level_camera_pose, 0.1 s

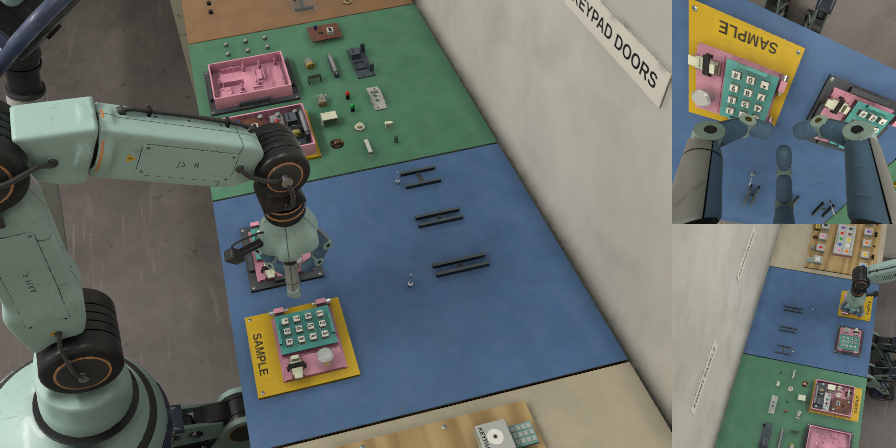R -117 856 666, 0 100 0, -6 0 100, 24, tips 0 -21 133, 17 10 133, -17 10 133. Base. Camera 936, -5 74 67, 100 6 0
R471714416500600500494500600024t500500500i500500500m500500500 B500500500

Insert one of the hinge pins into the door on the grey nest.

R485714419500600501497499600016t500503498i494497496m506497497
